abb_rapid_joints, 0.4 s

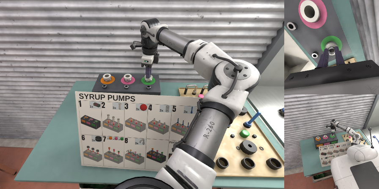R joints 44 108 -90 81 -73 93 -38, 820 -20 171, 1 0 -100, 97 -25 1, 20. Torso joints 672. Base. Camera 252 2 567, 72 2 -69, 2 -100 0
MoveAbsJ [43.7,108.1,-89.8,80.6,-72.7,92.5,-38.3], vmax, fine, tool0;
g_MoveTo 19.9;
Set_torso [671.6];
Set_base [0.0,0.0,0.0];

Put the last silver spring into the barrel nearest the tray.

MoveAbsJ [43.7,108.1,-89.8,80.6,-72.8,92.5,-38.3], vmax, fine, tool0;
g_MoveTo 31.9;
Set_base [-0.1,-0.1,0.0];
